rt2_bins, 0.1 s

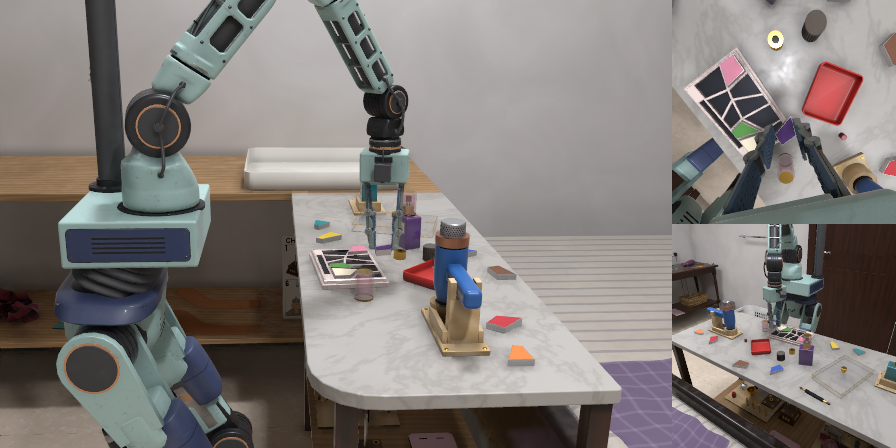R 450 165 90, 2 -1 -100, 97 -24 2, 33. Base. Camera 224 -1266 537, 8 96 -28, 100 -8 2

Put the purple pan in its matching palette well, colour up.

0 111 140 124 128 128 132 213 128 128 128
